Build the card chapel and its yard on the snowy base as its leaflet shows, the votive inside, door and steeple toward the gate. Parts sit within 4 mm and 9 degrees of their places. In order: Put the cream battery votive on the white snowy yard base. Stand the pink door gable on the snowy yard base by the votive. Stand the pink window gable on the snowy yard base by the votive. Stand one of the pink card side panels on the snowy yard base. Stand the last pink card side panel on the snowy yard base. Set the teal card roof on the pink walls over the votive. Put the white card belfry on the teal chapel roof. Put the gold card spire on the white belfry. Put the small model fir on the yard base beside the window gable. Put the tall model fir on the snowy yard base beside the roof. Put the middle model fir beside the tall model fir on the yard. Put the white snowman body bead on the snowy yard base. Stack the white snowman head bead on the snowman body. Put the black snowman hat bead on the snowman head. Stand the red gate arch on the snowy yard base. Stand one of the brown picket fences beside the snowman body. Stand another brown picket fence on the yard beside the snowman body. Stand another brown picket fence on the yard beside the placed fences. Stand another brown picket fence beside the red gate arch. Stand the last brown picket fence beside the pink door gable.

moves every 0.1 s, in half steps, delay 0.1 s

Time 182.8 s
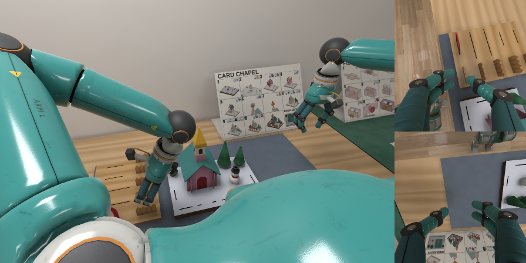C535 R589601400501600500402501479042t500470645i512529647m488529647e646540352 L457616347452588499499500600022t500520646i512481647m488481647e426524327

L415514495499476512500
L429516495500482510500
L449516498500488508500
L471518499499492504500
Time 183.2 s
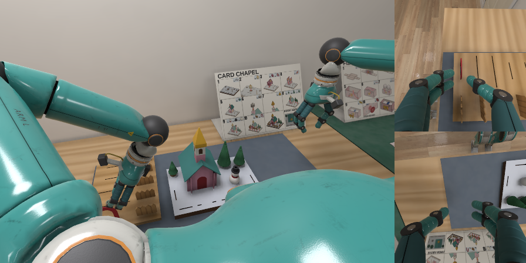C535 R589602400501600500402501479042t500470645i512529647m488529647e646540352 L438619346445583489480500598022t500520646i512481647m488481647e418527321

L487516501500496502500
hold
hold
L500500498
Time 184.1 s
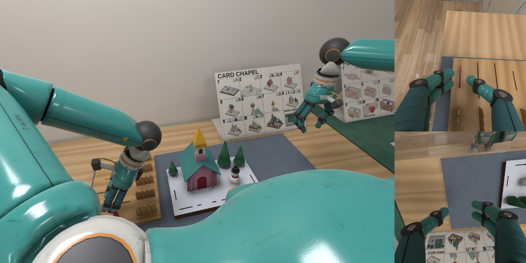C535 R589602400501600500402501479042t500470645i512529647m488529647e646540352 L434622346444582487476499597022t500520646i512481647m488481647e417529321

L502516500
L500522502
L500524502
L500524500e507508512
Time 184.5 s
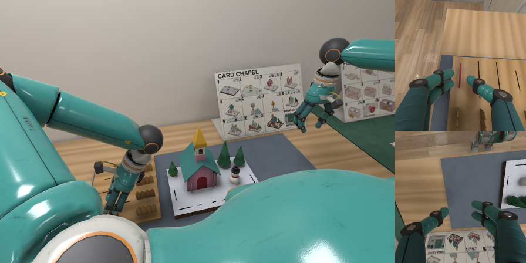C535 R589602400501600500402501479042t500470645i512529647m488529647e646540352 L434626346444581486476500597022t500520646i512481647m488481647e418531323

L500520500
L500514500
L500510500
hold
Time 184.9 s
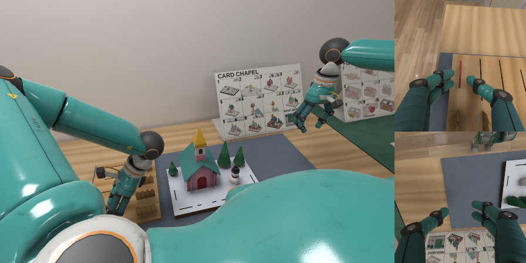C535 R589602400501600500402501479042t500470645i512529647m488529647e646540352 L434630346443581486476499597022t500520646i512481647m488481647e419533325

hold
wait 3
L500500498500500498500t500494500i500505500m500506500
L500500498501502496500
Lt500494500
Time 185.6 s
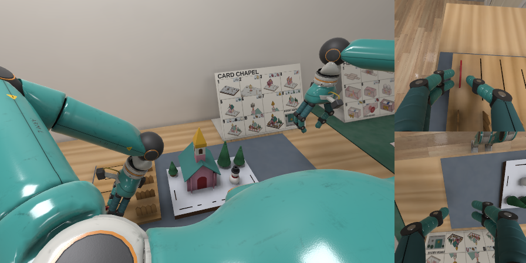C535 R589602400501600500402501479042t500470645i512529647m488529647e646540352 L434630346444582487476499597018t500518646i512483647m488483647e418533325

Lt500494500i500505500m500506500
Lt500494500i500505500m500506500
Lt500494500i500505500m500506500
Lt500494500i500505500m500506500
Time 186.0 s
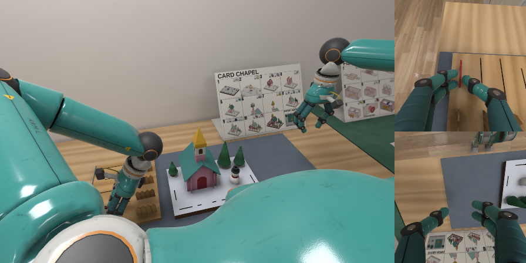C535 R589602400501600500402501479042t500470645i512529647m488529647e646540352 L434630346445582487477499597004t500511646i512488647m488490647e418533324

Li500505500m500506500
L500490500t500499499i500505500m500501499
L500478500t500495498i500503499m500505498
L502464500t500489494i500506496m500508495
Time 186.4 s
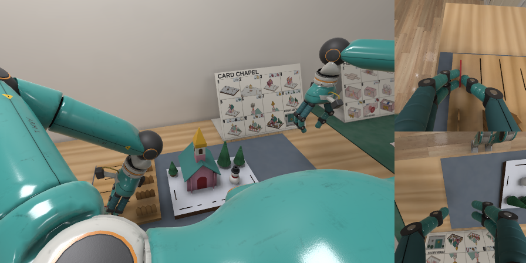C535 R589602400501600500402501479042t500470645i512529647m488529647e646540352 L434628346445582487477500597000t500509647i512492647m488492648e418533324

L506452499t500483491i500509494m500512494
L519448498i500511494m500513494
L535450498i500511495m500512495
L556462497500498502500t500485493
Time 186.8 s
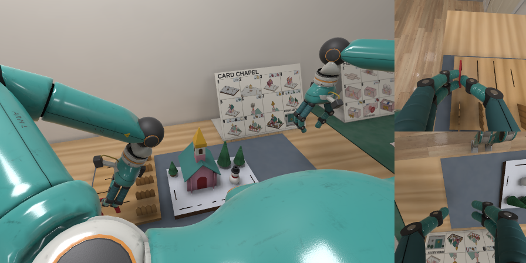C535 R589601400501600500402501479042t500470645i512529647m488529647e646540352 L437618346445583487477499597000t500507645i512492646m488493647e418527321

L573478495e550482539
L589490497
L598496502502498500500
L601502508
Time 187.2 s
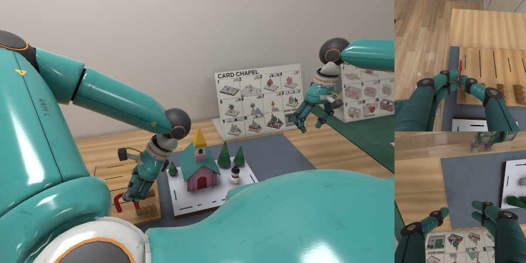C535 R589602400501600500402501479042t500470645i512529647m488529647e646540352 L455614345444582487476499597000t500507645i512492646m488492647e428524328

L601504515
L602504521500498500500
L601502527e591510539
L598504528502500500500
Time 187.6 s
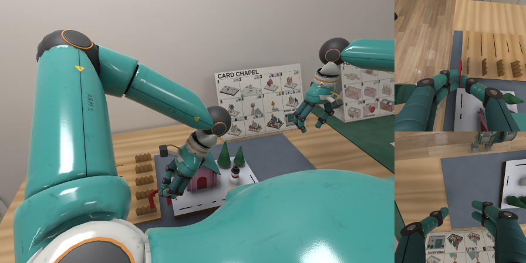C535 R589602400501600500402501479042t500470645i512529647m488529647e646540352 L477614349444582487474498597000t500507645i512492646m488492647e446526340

L598504530
L592510529
L582512526502498499500
L565522520
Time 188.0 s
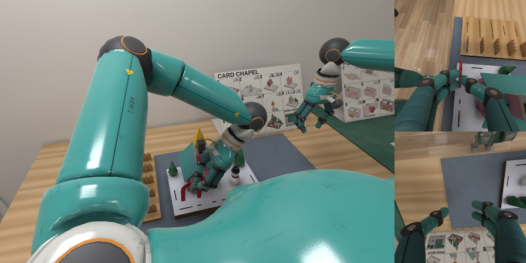C535 R589602400501600500402501479042t500470645i512529647m488529647e646540352 L498616355444582487474497597000t500507645i512492646m488492647e466530347

L546530515
L525532508
L510526502
L502514500
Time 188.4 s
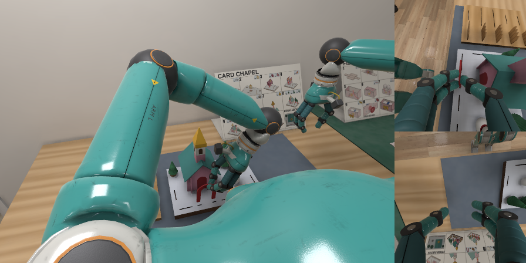C535 R589602400501600500402501479042t500470645i512529647m488529647e646540352 L507622358444582487473496596000t500507645i512492646m488492647e477537349

hold
hold
hold
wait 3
L500504502497502497500
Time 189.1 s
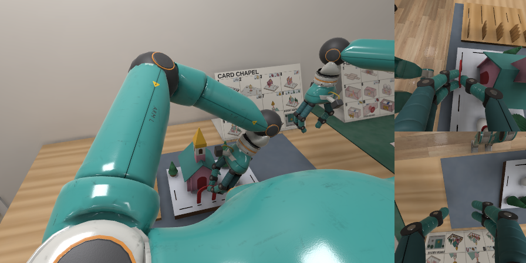C535 R589602400501600500402501479042t500470645i512529647m488529647e646540352 L507623358444582488474496596000t500507645i512492646m488492647e477538349

L499506504495504495500
L499508504495502497500
L500510502
L500510500500500500500
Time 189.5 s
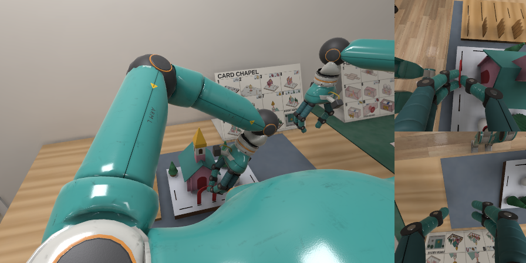C535 R589602400501600500402501479042t500470645i512529647m488529647e646540352 L507624359446583486475500597000t500507645i512492646m488492647e476539349

L502508500
L500506500
L500506500
hold
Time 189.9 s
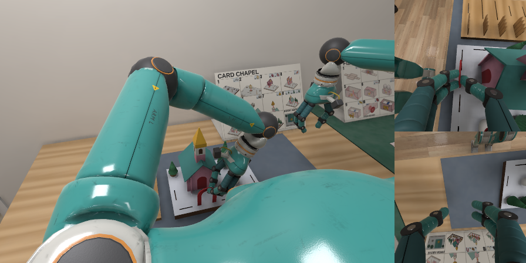C535 R589602400501600500402501479042t500470645i512529647m488529647e646540352 L507626359446583486475500597000t500507645i512492646m488492647e476540350

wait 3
Lt500486493m500513494
hold
hold
L500502500504504501500
L500504500506506501500
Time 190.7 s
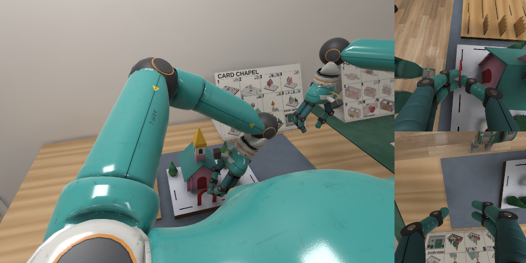C535 R589602400501600500402501479042t500470645i512529647m488529647e646540352 L507626359446583487475499597000t500507645i512492646m488492647e476540350

L500506500508508502500
L500506502510510502500
L500506502510510502500
L500506502510510502500
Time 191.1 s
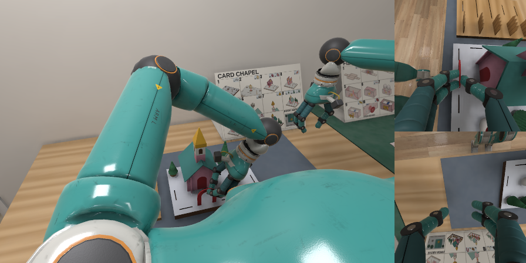C535 R589602400501600500402501479042t500470645i512529647m488529647e646540352 L507627359444583496482493598000t500507645i512492646m488492647e478539349

L500504500
L500502500
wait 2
Lt500493497i500505498m500507497
Lt500499500i500501500m500501500
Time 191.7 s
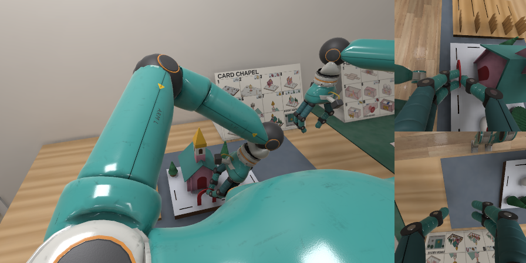C535 R589601400501600500402501479042t500470645i512529647m488529647e646540352 L507628359443582500485490598000t500507645i512492646m488493647e479539349

Lt500501500i500498500m500498500
Lt500502500i500497500m500497500
Lt500503499i500496500m500496500
Lt500508499i500492500m500493500
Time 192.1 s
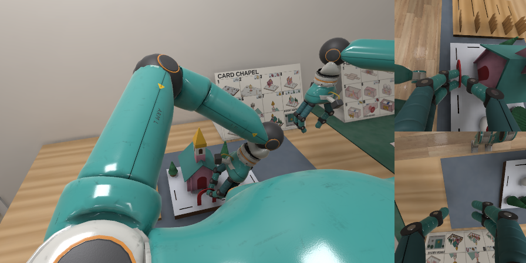C535 R589602400501600500402501479042t500470645i512529647m488529647e646540352 L507628359443582500485490598002t500510646i512490646m488490647e479539349

Li500494501
Li500497501
hold
hold
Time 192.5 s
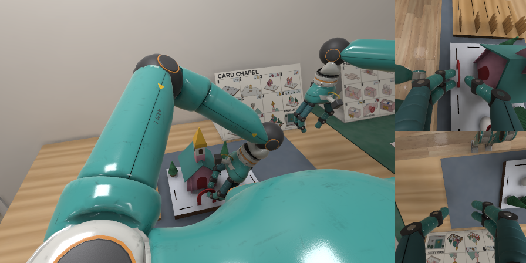C535 R589602400501600500402501479042t500470645i512529647m488529647e646540352 L507628359443582500485489598016t500517645i512484647m488484647e479539349

L502498500
L504492499
L510486500
L515480499
L513474499500504500500
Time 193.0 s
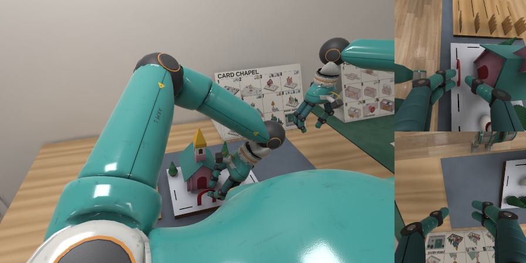C535 R589601400501600500402501479042t500470645i512529647m488529647e646540352 L508627359443582500485490598016t500517645i512484647m488484647e479538349

L504470499500508498500
L494472490501516496500
L485476476499530494500
L475484467498544491500
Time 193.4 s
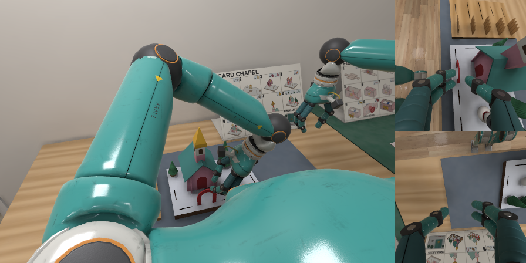C535 R589602400501600500402501479042t500470645i512529647m488529647e646540352 L509621358444583505492489599016t500517645i512484647m488484647e478533348

L464494469496554491500
L456504477495560488500
L450508492493564488500e416478481
L448508502492568490500
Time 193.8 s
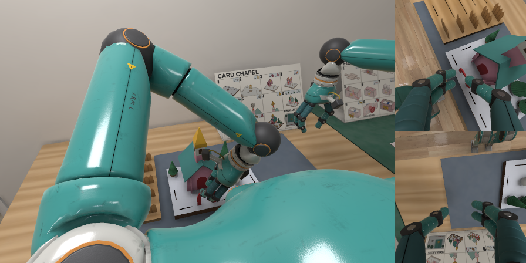C535 R589602400501600500402501479042t500470645i512529647m488529647e646540352 L502619352456587523530491595016t500517645i512484647m488484647e466527345

L449508508492570492500
L452508509488570491500
L454508511487570493500e393494449
L456508512487570495500e403494443
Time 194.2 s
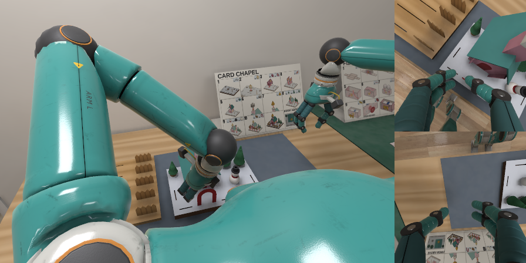C535 R589602400501600500402501479042t500470645i512529647m488529647e646540352 L492621354478592534574493567016t500517645i512484647m488484647e443524338

L458506512486570497500e412496439
L457506514486570499500e427494439
L457506514486570499500e444492443
L457508514487570501500e456492452
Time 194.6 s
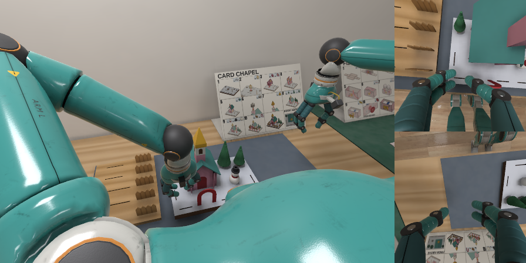C535 R589601400501600500402501479042t500470645i512529647m488529647e646540352 L482623357498595530598495521016t500517645i512484647m488484647e424523325

L459508515487568503500
L459506515488568505500
L457508514488570507500
L455508516489572510500
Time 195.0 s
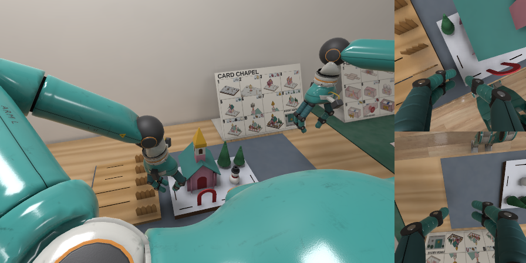C535 R589602400501600500402501479042t500470645i512529647m488529647e646540352 L473624360509598519595497470016t500517645i512484647m488484647e417523317

L455508516489572510500
L453510515491572512500e495514503
L449510516493572513500e499512506
L451512517495568513500e497514505
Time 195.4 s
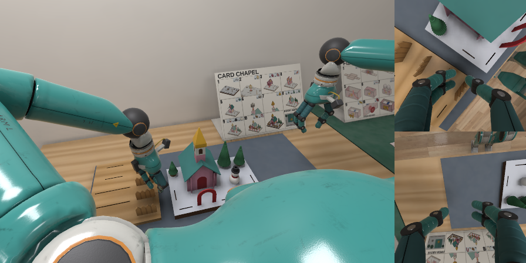C535 R589601400501600500402501479042t500470645i512529647m488529647e646540352 L463626363508600506567499426016t500517645i512484647m488484647e414526316

L453520513497558512500e496518507
L464526512500544508500e501516511
L482538506499526506500e502520515
L495540503499512504500e506522518
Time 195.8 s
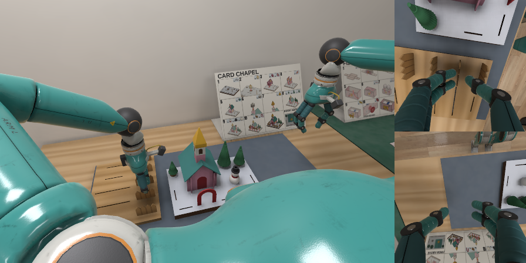C535 R589602400501600500402501479042t500470645i512529647m488529647e646540352 L453631366501600501529501404016t500517645i512484647m488484647e414530317

L500536500e504518516
L500524500502502500500
hold
L500500500
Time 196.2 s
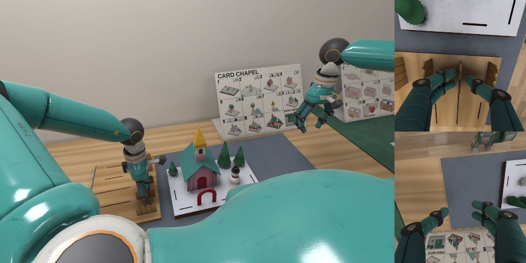C535 R589602400501600500402501479042t500470645i512529647m488529647e646540352 L452638366499600501524501403016t500517645i512484647m488484647e415534321

hold
hold
hold
Lt500497500i500504499m500504499
Lt500496500i500506499m500506499
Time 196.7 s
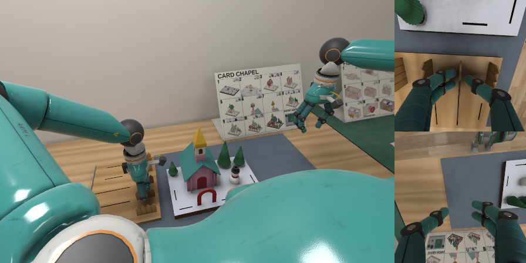C535 R589602400501600500402501479042t500470645i512529647m488529647e646540352 L452638366499600501524501403016t500517645i512484647m488484647e414534321

Li500506500m500506500
Lt500496500i500505500m500505500
Lt500496500i500505500m500504500
Lt500496500i500505500m500505500
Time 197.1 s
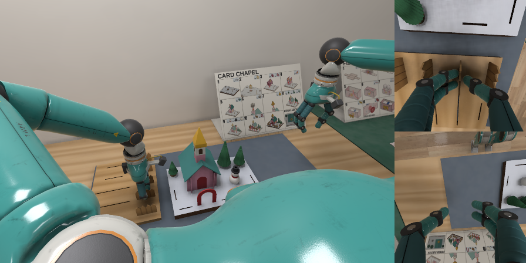C535 R589602400501600500402501479042t500470645i512529647m488529647e646540352 L452638366499600501524501403006t500513645i512490647m488489647e414534321

Lt500496500i500505500m500505500
Lt500496500i500500499
Lt500496498i500504498m500503498
Lt500491495i500509496m500507496
Lt500486492i500513494m500511494
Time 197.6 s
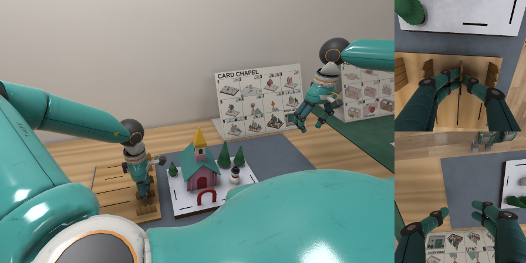C535 R589602400501600500402501479042t500470645i512529647m488529647e646540352 L452638366499600501524501403000t500509645i512492647m488493647e414534321

hold
L500498500t500487494m500511495
L500490500
L500478500
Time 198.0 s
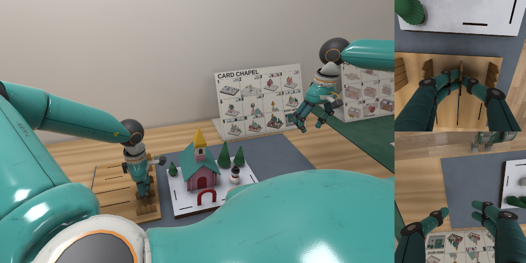C535 R589602400501600500402501479042t500470645i512529647m488529647e646540352 L452638366499600501524501403000t500508645i512494646m488493646e414534321

L504462499500496500500
L511448497500490500500
L525440492500484500500
L545440486500480500500e517460496
